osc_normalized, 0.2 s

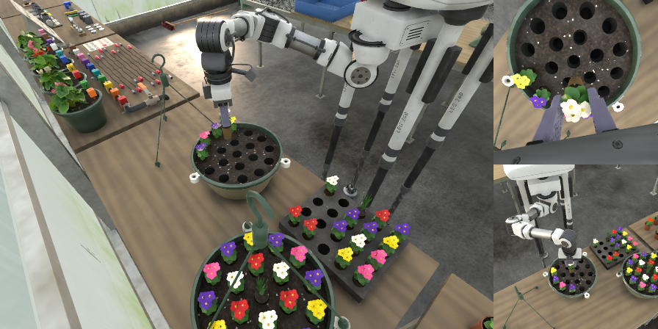R 751 44 1108, -1 0 -100, 26 97 0, 33. Base. Camera 910 635 1557, -23 -64 -73, -92 39 -5

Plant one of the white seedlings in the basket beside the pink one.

[0.075, -0.136, -0.020, 0.000, 0.000, 0.000, 0.43, 0.000, 0.000, 0.000]
